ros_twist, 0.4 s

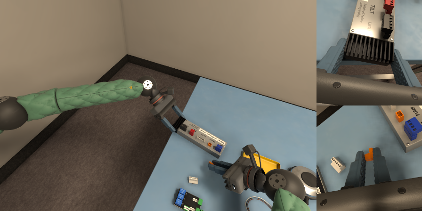R 644 -644 44, 37 68 -63, 82 -56 -13, 14. L 807 -485 19, -31 -76 -57, -93 37 0, 70. Camera 344 -508 637, 65 16 -74, 26 -97 2

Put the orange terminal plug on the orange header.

right_twist: {linear: {x: 0.040, y: 0.002, z: 0.041}, angular: {x: 0.39, y: 0.95, z: -0.83}}
right_gripper: {position: 0.000}
left_twist: {linear: {x: 0.000, y: 0.000, z: 0.000}, angular: {x: 0.00, y: 0.00, z: 0.00}}
left_gripper: {position: 0.060}
